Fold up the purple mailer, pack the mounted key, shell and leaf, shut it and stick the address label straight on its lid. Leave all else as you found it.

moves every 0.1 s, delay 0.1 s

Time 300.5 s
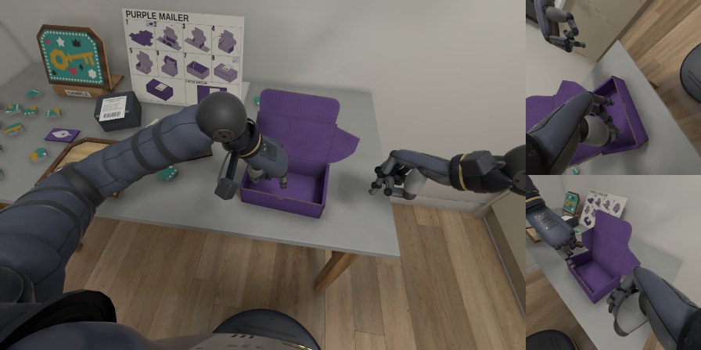C555 R556608316452587486472500596000t521544581i517547624m506544575r490541566l478539560e636566236 L497616328476594525403476498023t515461624i524396625m506450625r490460566l479461560e414596310

R516503521499508507500 L506510515499507504500t500497500
R527506536498513511500 L512517524498511507500t501490496i499507502m500505498r500500499l500500499
R531508542498514513500 L514522529498513508500t500497499i500505500m501500500r500500499l501500500
R530508543499514513500 L513525529498512507500t500499500i500504500r501500500
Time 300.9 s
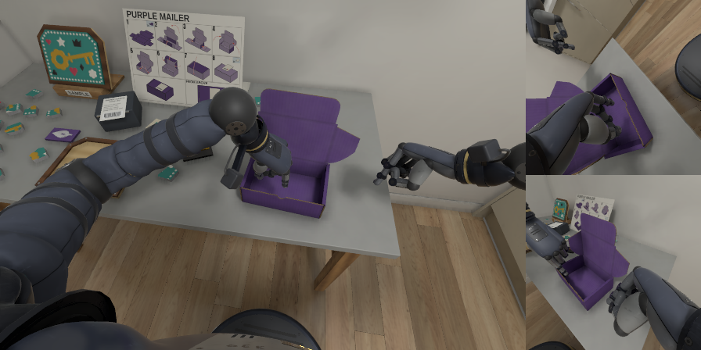C555 R562609325443582490482500598000t521544581i517547624m506544575r490541566l478539560e636567237 L500620334473593526405470507020t515458624i524397625m506450625r490460566l479461560e419596312

R527507543499515513500 L509532524496508505500t499500501i500501499r500500501
R516506543500513511500 L506537518495505503500i500504500m499501500
R496505543500508506500e489513531 L503541514495501502500
R475504538500504503500e487509536 L502539510496499501500i500505500
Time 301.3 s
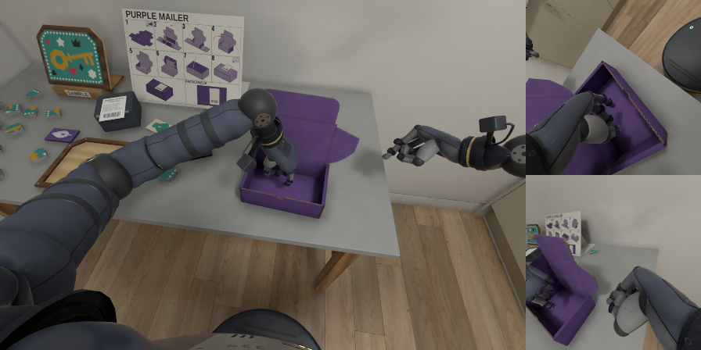C555 R572612344428569502503500600000t521544581i517547624m506544575r490541566l478539560e633574243 L504633344468592524410463522017t516458625i524403626m507449626r490460566l479461560e426596314

R460502526 L500530505i500504499
R458500512 L499521501500500500500i500504499
R474498504 L497521500i500505500
L495525501i500507501
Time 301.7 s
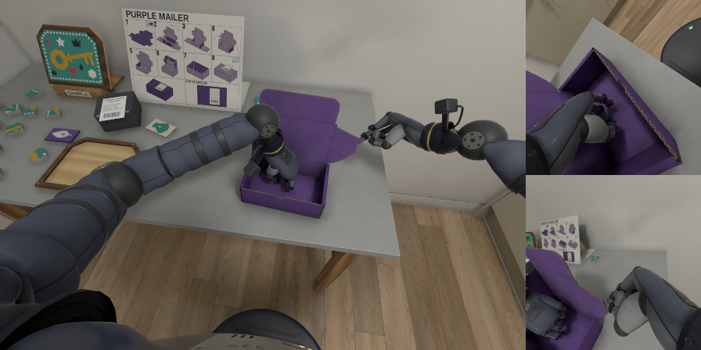C555 R558613356426567505506500600000t521544581i517547624m506544575r490541566l478539560e627577257 L506645347469593520409465523012t516458625i524412624m506449626r490460567l479461560e429600313

Li501507501
L490522503i501505501
Li501504502
L486519504
